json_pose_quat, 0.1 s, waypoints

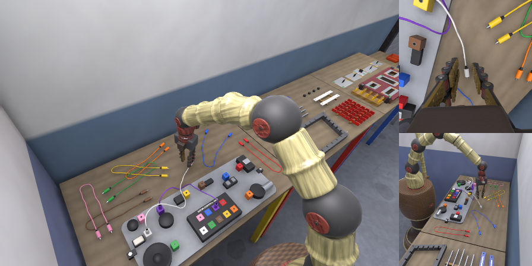R 659 164 913, 4 -5 -100, 78 62 0, 28. Base. Camera 31 411 1755, 64 -31 -70, -38 -92 6
{"arm": {"position": [0.659, 0.164, 0.913], "rotation": [0.030, 0.435, 0.900, -0.015], "gripper": 0.028}, "base": [0.000, 0.000, 0.000]}

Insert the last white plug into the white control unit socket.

{"arm": {"position": [0.661, 0.161, 0.896], "rotation": [0.032, 0.427, 0.904, -0.016]}, "base": [0.001, 0.000, 0.000]}
